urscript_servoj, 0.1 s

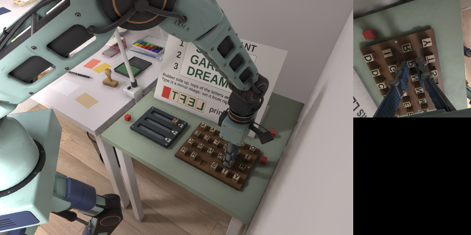R joints 7 52 17 93 -22 39 -113, 564 45 41, 0 -1 -100, -71 -70 0, 17. Torso joints 355. Base. Camera 316 -364 673, 14 69 -71, 98 -21 -1
servoj([0.1234, 0.9077, 0.2952, 1.6190, -0.3870, 0.6735, -1.9795])
rq_move(224)
set_torso([0.355])
set_base([0.000, 0.000, 0.0000])

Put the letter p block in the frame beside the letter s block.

servoj([0.1278, 0.8904, 0.3011, 1.6247, -0.3835, 0.6850, -1.9818])
rq_move(255)
set_base([0.000, 0.000, -0.0001])
